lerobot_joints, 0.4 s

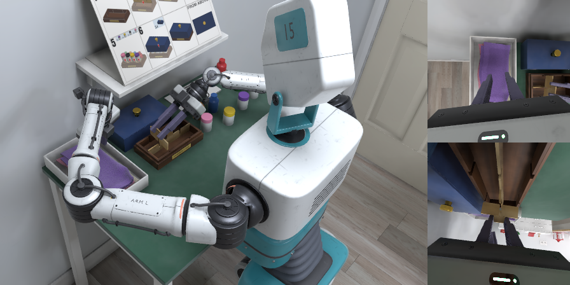R joints 55 41 -61 85 -69 53 -59, 547 -54 98, 16 83 -53, -98 19 0, 30. L joints 87 34 -83 85 78 -79 -122, 602 150 141, 30 -12 -95, 10 -98 15, 37. Torso joints 327. Base. Camera -263 754 1194, 41 -58 -70, -76 -64 8
{"right_j1.pos": 54.6, "right_j2.pos": 41.3, "right_j3.pos": -60.9, "right_j4.pos": 84.8, "right_j5.pos": -69.5, "right_j6.pos": 52.6, "right_j7.pos": -58.8, "right_grip.pos": 24, "left_j1.pos": 86.8, "left_j2.pos": 33.9, "left_j3.pos": -82.7, "left_j4.pos": 84.6, "left_j5.pos": 77.5, "left_j6.pos": -78.8, "left_j7.pos": -122.1, "left_grip.pos": 29, "t1.pos": 327.3, "forward.pos": 0.0, "left.pos": 0.0, "turn_left.pos": 0.0}

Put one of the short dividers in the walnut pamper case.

{"right_j1.pos": 56.3, "right_j2.pos": 37.2, "right_j3.pos": -59.8, "right_j4.pos": 76.3, "right_j5.pos": -65.1, "right_j6.pos": 61.9, "right_j7.pos": -68.6, "right_grip.pos": 0, "left_j1.pos": 86.8, "left_j2.pos": 33.9, "left_j3.pos": -82.6, "left_j4.pos": 84.5, "left_j5.pos": 77.6, "left_j6.pos": -78.8, "left_j7.pos": -122.1, "left_grip.pos": 29, "t1.pos": 327.3, "forward.pos": 0.0, "left.pos": 0.0, "turn_left.pos": 0.0}
